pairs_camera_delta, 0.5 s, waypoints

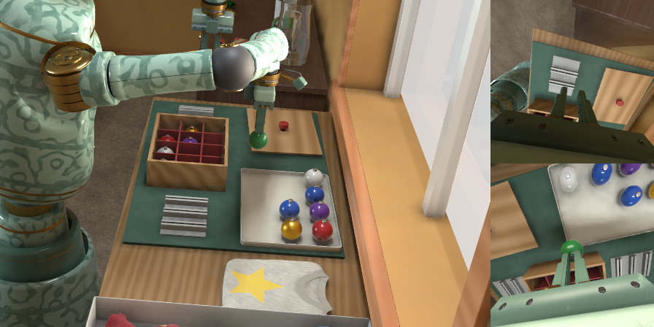R 35 -89 1830, -9 86 50, 1 51 -86, 10. L -97 -304 2084, -9 86 51, 100 8 5, 20. Base. Camera 1768, 9 -86 -51

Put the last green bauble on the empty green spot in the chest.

R: position x=-109 y=-69 z=+120 rotation rx=+0.2 ry=-0.1 rz=+0.1 grip=-2 | L: position x=+0 y=+0 z=+0 | base forward=+0 left=+0 turn_left=+0.0
